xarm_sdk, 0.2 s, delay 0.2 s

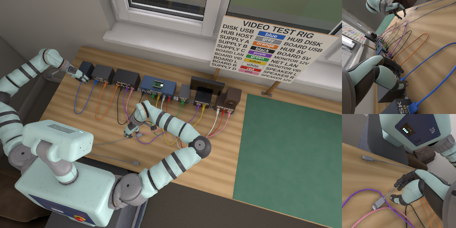R 391 -111 827, 2 1 -100, -71 70 -1, 20, tips 13 23 104, 20 56 105, 5 56 105. L 602 263 850, 6 0 -100, 0 100 0, 20, tips 13 -23 104, 20 -56 105, 5 -56 105. Base. Camera 171 -383 1792, 36 11 -93, 27 -96 -1
right.set_servo_cartesian([391.2, -111.2, 827.1, -179.7, 1.1, -134.6])
right.set_gripper_position(215)
right.move_thumb(12.6, 22.8, 104.2)
right.move_index(19.7, 55.8, 105.3)
right.move_middle(5.3, 55.8, 105.3)
left.set_servo_cartesian([602.1, 262.8, 849.7, -179.8, 3.5, -179.9])
left.set_gripper_position(210)
left.move_thumb(13.0, -23.2, 104.4)
left.move_index(19.8, -55.6, 105.1)
left.move_middle(5.4, -55.9, 104.7)
base.move(0.0, 0.0, 0.0)

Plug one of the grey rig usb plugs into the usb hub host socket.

right.set_servo_cartesian([375.3, -122.9, 824.9, -180.1, 0.2, -131.1])
right.move_thumb(12.4, 22.0, 104.2)
right.move_index(19.6, 55.7, 105.3)
right.move_middle(5.3, 56.3, 105.2)
left.set_servo_cartesian([602.2, 263.0, 849.6, -179.8, 3.5, -179.9])
left.set_gripper_position(215)
left.move_thumb(13.2, -23.6, 104.5)
left.move_index(19.9, -55.5, 105.1)
